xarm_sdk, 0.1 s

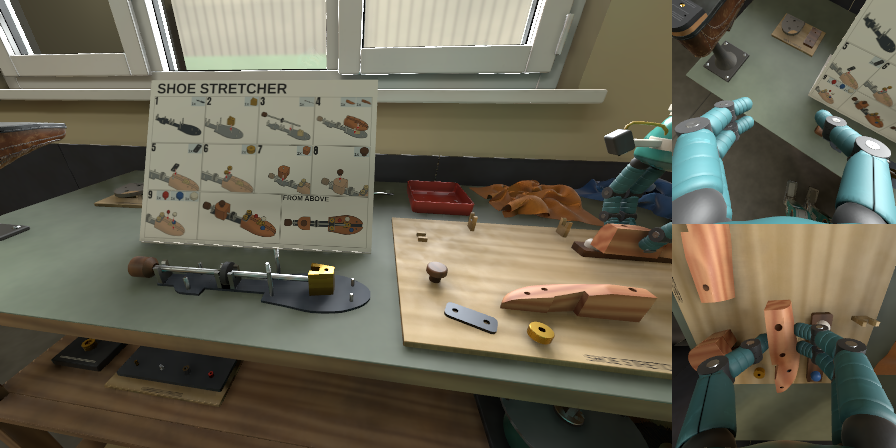R 453 -452 79, -1 1 -100, 97 -24 -1, 24, tips 0 -22 145, 12 17 146, -12 20 147. L 507 349 259, 60 16 -79, 26 -97 0, 69, tips 0 44 145, 12 -43 147, -12 -43 147. Base. Head -7 28. Camera 197 -11 252, 88 -11 -46, -12 -99 0
right.set_servo_cartesian([453.0, -452.1, 78.7, -179.3, -0.3, 76.0])
right.set_gripper_position(159)
right.move_thumb(0.0, -21.7, 144.9)
right.move_index(11.5, 17.4, 146.2)
right.move_middle(-11.5, 20.5, 146.5)
left.set_servo_cartesian([506.6, 348.9, 259.1, 179.9, -38.3, 15.0])
left.set_gripper_position(468)
left.move_thumb(0.0, 43.9, 145.5)
left.move_index(11.5, -42.6, 146.7)
left.move_middle(-11.5, -42.5, 146.6)
base.move(0.0, 0.0, 0.0)
head.move(-7.0, 27.5)

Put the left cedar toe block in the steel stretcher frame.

right.set_servo_cartesian([468.0, -429.1, 102.1, -182.2, 0.2, 76.0])
right.set_gripper_position(61)
right.move_thumb(0.0, -8.5, 140.3)
right.move_index(11.5, 5.9, 142.3)
right.move_middle(-11.5, 9.1, 143.1)
left.set_servo_cartesian([506.6, 348.8, 259.1, 179.9, -38.3, 15.0])
left.set_gripper_position(470)
left.move_index(11.5, -42.7, 146.7)
left.move_middle(-11.5, -42.9, 146.7)
head.move(-6.9, 27.5)
